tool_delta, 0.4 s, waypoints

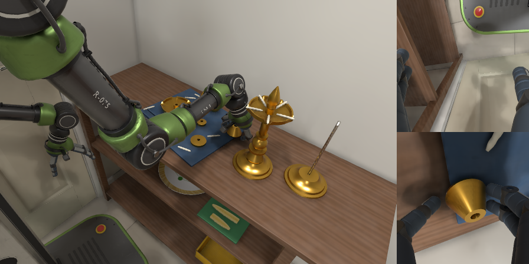R 186 618 705, 7 91 42, -69 -26 67, 57, tips 0 -37 146, 12 36 147, -12 37 147. L -440 788 650, 15 98 9, -82 17 -54, 126, tips 0 75 145, 12 -74 147, -12 -74 147. Base. Camera 1466, 5 67 74, 100 -7 0

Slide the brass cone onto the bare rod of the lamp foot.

R500501504500500500495t500504500i500495500m500495500 L500500500 B500500500
